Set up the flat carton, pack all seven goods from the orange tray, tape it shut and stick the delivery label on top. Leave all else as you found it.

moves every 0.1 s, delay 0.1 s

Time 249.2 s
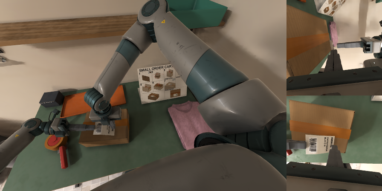C552 R456645305500600500600500510000e509531353 L431642302596527510527404503000e352608213 E478552

hold
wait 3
L501500499
hold
hold
L496514497500499500500
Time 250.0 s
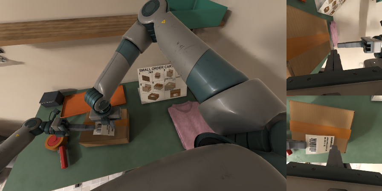C552 R456645305500600500600500510000e509531353 L431643303596528509527404502000e352609214 E478552

R499502499 L490527496
R488516497500499500500 L487535495
R477532496 L487534497500499500500
R476542496 L490528498
R482543497 L494522498
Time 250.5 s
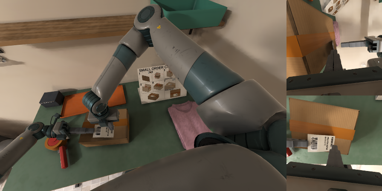C552 R452651304500600499599500510000e506535352 L426653302596527511527404503000e354611213 E478552

R491535498 L497513499
R498525499
R500514499501499501500
R501507499 L501499499500500501514
L501497500
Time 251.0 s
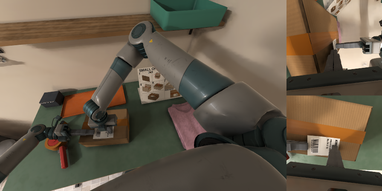C552 R448662304500600500599500511000e500546350 L425658301596527511527404503000e355613213 E478552

R501506499500500500500 L501496500
hold
L499497500
L491498499
R501504499 L480498498
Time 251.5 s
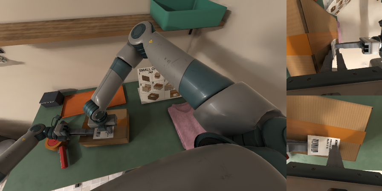C552 R448662304500600500599500511000e500546350 L425657301595528511528404503014e355613213 E478552

R499497499e497496498 L465495496
R494490499 L452490494
R481489497 L444480493
R471491496 L442469493
R475503496 L450456494
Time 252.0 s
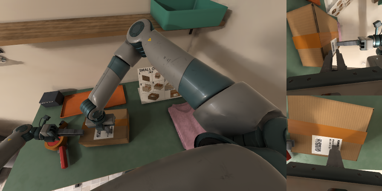C552 R445659304500600500599500511000e499544349 L409653299595528511527404503014e352609211 E478552

R485512497 L459446495500500500540
R496513499 L471438496500500500540
R500507500 L480433497500501500540
R498497500 L489437498500501500540
R493490499 L494445499500500499540
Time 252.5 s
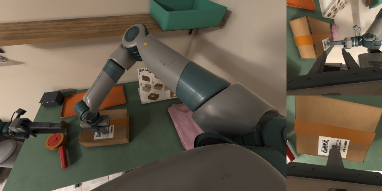C552 R439662303500600500599500511000e495547347 L395634298595528511528404503058e345597209 E478552

R480489498 L499463499500500499538
R470492496e481499487
R473503496e481508487 Le500500503
R484512497e488518493
R494513499e497520498
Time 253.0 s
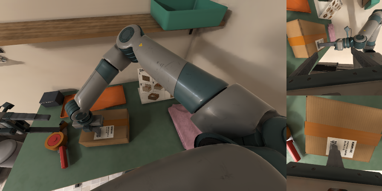C552 R431660302500600500599500511000e490546344 L393620298596528511527404503128e343590207 E478552

R500506499e501514501 L502499500
R500489500e505505504
R502471500500500500540
R507450500500500500540
R517437500500500500540
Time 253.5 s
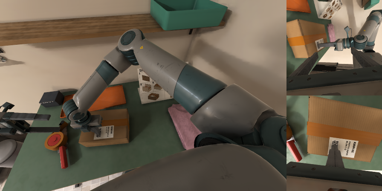C552 R430657302500600500599500511015e491550344 L393620298596527511527404503128e343591207 E478552

R530436495500500500540
R541440488500500500540e527453510
R550450479500500500540
R553460474500500500540
R541475479500500499519
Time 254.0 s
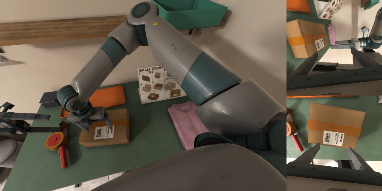C552 R443634298499600500599501511120e500532348 L393620298596527511527404503128e343591207 E478552

R525486487
hold
hold
hold
hold
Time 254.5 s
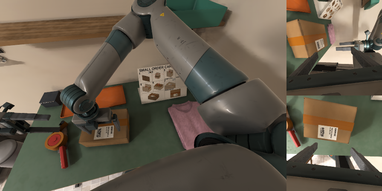C552 R451629294500600500599500511128e504526349 L393620298596527511527404503128e343591207 E478552

hold
hold
hold
hold
hold
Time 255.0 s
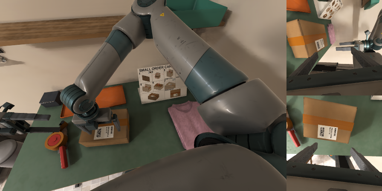C552 R451629294500600500599500511128e504526349 L393620298596527511527404503128e343591207 E478552

hold
hold
hold
hold
hold
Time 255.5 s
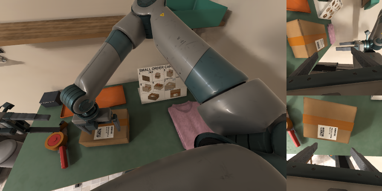C552 R451629294500600500599500511128e504526349 L393620298596527511527404503128e343591207 E478552

done
